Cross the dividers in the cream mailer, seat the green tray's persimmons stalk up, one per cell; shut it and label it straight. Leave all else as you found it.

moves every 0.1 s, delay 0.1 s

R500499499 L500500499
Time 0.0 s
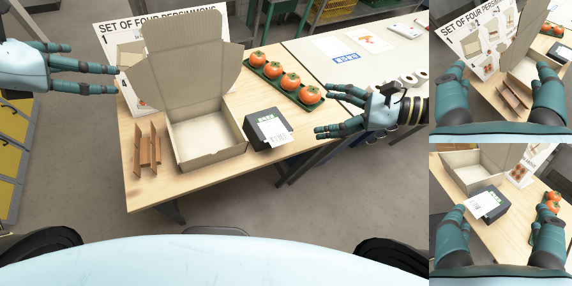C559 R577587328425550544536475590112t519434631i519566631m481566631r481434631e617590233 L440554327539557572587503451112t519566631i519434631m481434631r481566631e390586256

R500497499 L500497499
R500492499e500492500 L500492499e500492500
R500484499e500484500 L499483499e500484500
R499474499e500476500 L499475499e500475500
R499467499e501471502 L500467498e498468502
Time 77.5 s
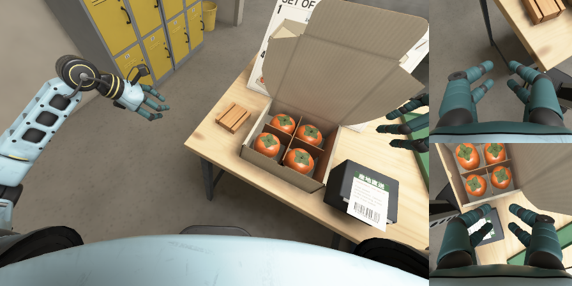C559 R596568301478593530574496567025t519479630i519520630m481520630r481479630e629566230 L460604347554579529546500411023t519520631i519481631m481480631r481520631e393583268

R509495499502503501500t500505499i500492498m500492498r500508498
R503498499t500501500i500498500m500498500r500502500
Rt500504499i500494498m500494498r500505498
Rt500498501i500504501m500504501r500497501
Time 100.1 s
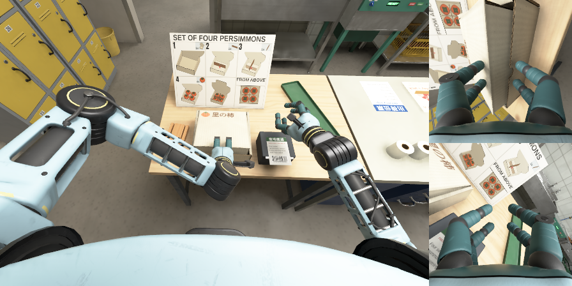C559 R565614348484541590556429543016t518483629i519515629m481514629r481486629e601604228 L510634322504569572496572431049t518532631i519466631m481466631r481532632e442566306

R498510466496501477500t500499502i500503503m500504503r500496503e499497479 L499518495
R494515453497501477500t500503499i500494499m500495499r500505499e496495466 L499518496
R491520442497501478500t500496502i500505502m500506503r500494503 L499515496i500503500m500504499
R489523436497501478500t500498501i500504501m500505502r500495502
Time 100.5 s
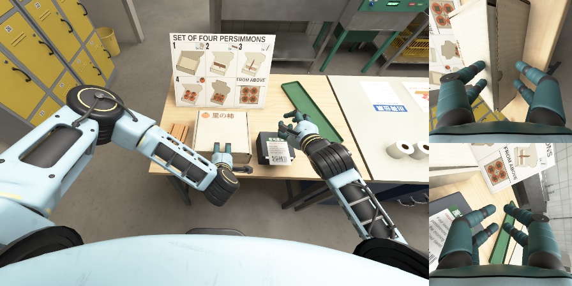C559 R566616339495547588539420545012t518485630i519513630m481512629r481488629e601603222 L510640321504569572496572431048t518532631i519468631m481467631r481532631e444567306

R489523436497501479500i500505502 L498495499
R488523439497501480500 L496478500499499499500
R490520447497501483500e481482454 L491466501496496497500t500494500i500501500m500501500r500494500
R491516457498501486500 L484462502493492494500i500499500m500499501
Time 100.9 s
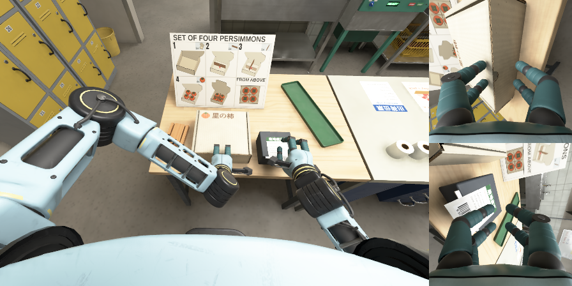C559 R563625317508550586517414548018t518483631i519517631m481517631r481484631e594598201 L509638321504570571496572430046t518532631i519470631m481470631r481532631e442565307

R494511470498501491500 L478467502490488492500t500494500
R496506484499500495500 L474475502489486490500t500494500m500498500r500494500
R497502493 L473481502489485490500t500494500r500494500
L474484503489485490500t500494500r500494500
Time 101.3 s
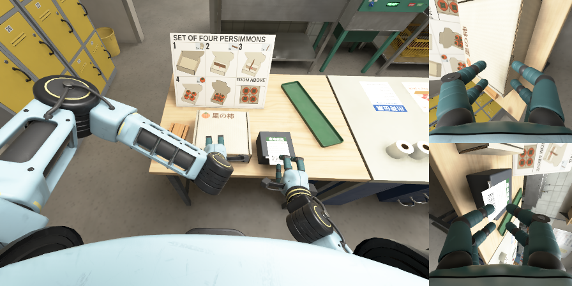C559 R561628308514550585508413549018t518483631i519517631m481517631r481483631e591595195 L502628321503577564512563423038t518524632i519469631m481469631r481525632e431560307

L479488502491488492500t500494500r500494500
L487492501494492495500t500494500r500494500
Lt500494500r500494500
Lt500494500r500494500
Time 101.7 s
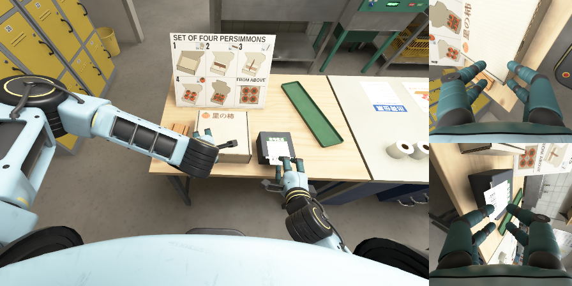C559 R561629308514550585508413549018t518483631i519517631m481517631r481483631e591594194 L496625322502583556527554420031t518516632i519469631m481468631r481518631e423559305

Lt500495500r500494500
R500500499 Lt500497499i500504500m500504500r500496499
L499500499t500490495i500517496m500517496r500485493
Lt500499500i500505500m500505500r500498500
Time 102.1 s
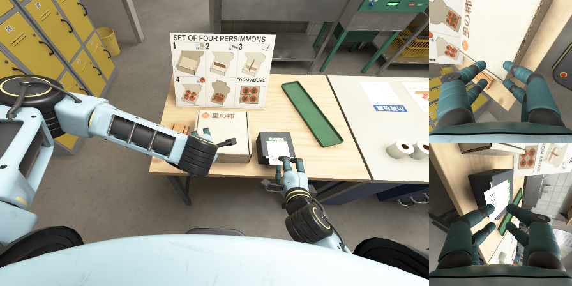C559 R561629308514550585508413549018t518483631i519517631m481517631r481483631e591594194 L496624322502583556528553420023t518511631i519471631m481470631r481512631e423559305

Li500504500m500504500
Li500502501m500502501
Lm500503501
Li500504500m500504500
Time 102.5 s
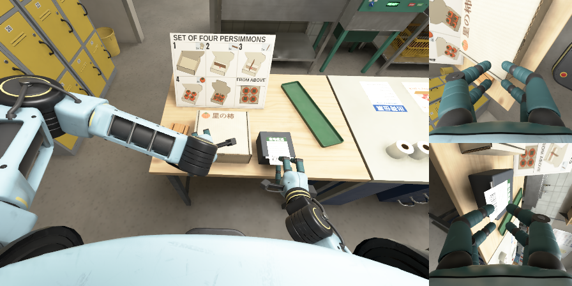C559 R561629308514550585508413549018t518483631i519517631m481517631r481483631e591594194 L496625322502583556528553420015t518510631i519478631m481477630r481509631e423559305

Li500504501m500504501
Li500504500m500504500
Li500504500m500504500
R500502500 L499499501499498499500i500505500m500505500
R500509501 L498498506495494496500i500505500m500505500
R500518502 L497496512491488492500i500505500m500505500
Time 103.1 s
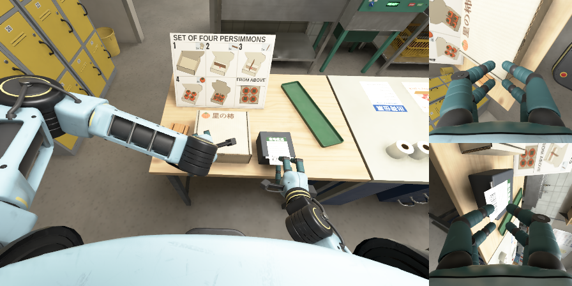C559 R561629308514550585508413549018t518483631i519517631m481517631r481483631e591595195 L496625322502583555529553420008t518510631i519486631m481484631r481510631e422559304

R500524503 L496495515488485489500t500499500i500502500r500499500
R499524504 L496494517487483488500t501500500i500502500m500503500r500500499
R499519506 L495495517487483488500t500501500r500500499
R500512509 L496495517487483488500t500501500r500501500
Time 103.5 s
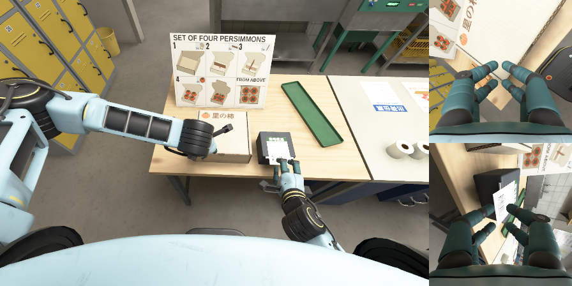C559 R561635309514550585508413549018t518483631i519517631m481517631r481483631e589596195 L495624326503589546545540420004t519509631i519489631m481488631r481510631e419559303

R500505512 L496495517487483488500m500501500
R500502512t500504500i500494500m500495500r500505500 L496494518487483488500r500500501
R500500508 L495494518487483488500
R500497504t500504500i500494500m500495500r500505500 L495495517487483487500
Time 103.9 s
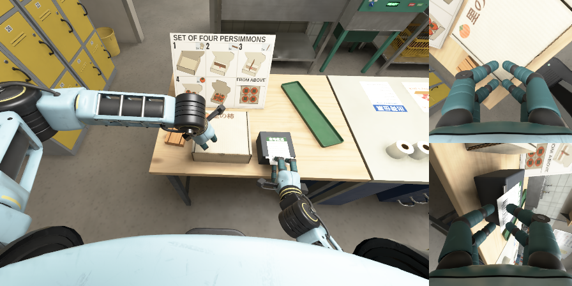C559 R561639313514550585508413549016t518484631i519516631m481516631r481484631e588599198 L494622332507594533564521426004t519510631i519490631m481490631r481510631e415559301

R500490502t501504500i500494500m500495500r500505500e506501505 L495495517487483488500
R500482503t501504500i500494500m500495500r500505500e507501506 L495495517487483488500
R500475506t500505500i500494500m500495500r500505500e508502509 L495495517487483488500
R500471510t500505500m500494500r500506500e507505513 L495495517486483487500
